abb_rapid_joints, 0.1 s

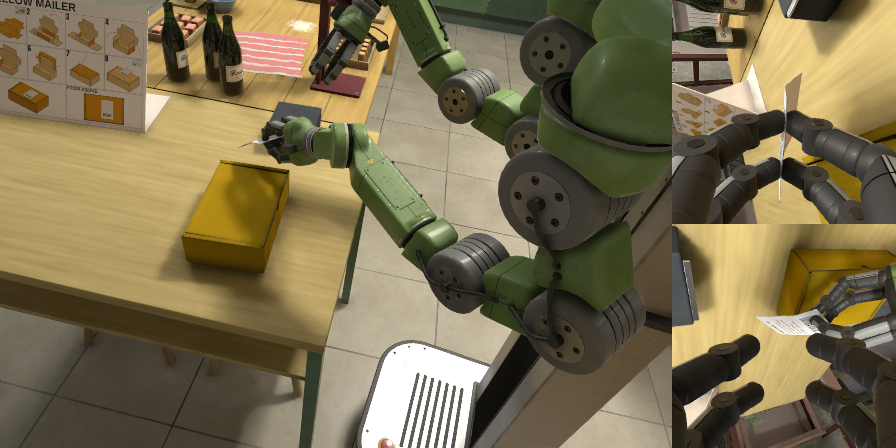R joints 29 -9 89 50 110 -156 -46, 529 -265 1039, 37 50 -78, -40 85 35, 30, tips 19 -23 147, 18 23 147, -18 23 147, -18 -23 147. L joints -35 -32 85 51 7 -48 19, 579 -128 934, 77 -45 -46, -40 22 -89, 0, tips 18 6 146, 18 -5 146, -18 -8 146, -18 4 146. Torso joints 641. Base. Camera 219 668 1538, 17 -69 -70, -94 -33 9
T_ROB_R: MoveAbsJ [28.6,-8.9,89.1,50.1,110.4,-156.2,-45.7], vmax, fine, tool0;
T_ROB_R: g_MoveTo 29.5;
T_ROB_R: Set_thumb [18.5,-22.9,146.7];
T_ROB_R: Set_index [18.4,22.6,146.7];
T_ROB_R: Set_middle [-18.4,22.8,146.6];
T_ROB_R: Set_ring [-18.4,-22.6,146.6];
T_ROB_L: MoveAbsJ [-34.6,-32.2,84.9,51.1,7.0,-47.7,19.1], vmax, fine, tool0;
T_ROB_L: g_MoveTo 0.0;
T_ROB_L: Set_thumb [18.5,6.0,145.6];
T_ROB_L: Set_index [18.4,-5.4,146.1];
T_ROB_L: Set_middle [-18.4,-7.6,146.0];
T_ROB_L: Set_ring [-18.4,3.8,146.2];
Set_torso [641.0];
Set_base [0.0,0.0,0.0];

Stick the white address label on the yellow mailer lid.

T_ROB_R: MoveAbsJ [28.5,-8.9,89.0,50.1,110.3,-156.2,-45.7], vmax, fine, tool0;
T_ROB_R: g_MoveTo 29.7;
T_ROB_R: Set_thumb [18.5,-22.5,146.8];
T_ROB_R: Set_index [18.4,23.2,146.8];
T_ROB_R: Set_middle [-18.4,22.9,146.6];
T_ROB_R: Set_ring [-18.4,-22.9,146.7];
T_ROB_L: MoveAbsJ [-37.9,-35.0,85.2,53.9,-8.6,-51.8,38.6], vmax, fine, tool0;
T_ROB_L: g_MoveTo 0.1;
T_ROB_L: Set_thumb [18.5,-2.5,141.5];
T_ROB_L: Set_index [18.4,9.5,139.1];
T_ROB_L: Set_middle [-18.4,8.0,138.5];
T_ROB_L: Set_ring [-18.4,-11.0,138.3];
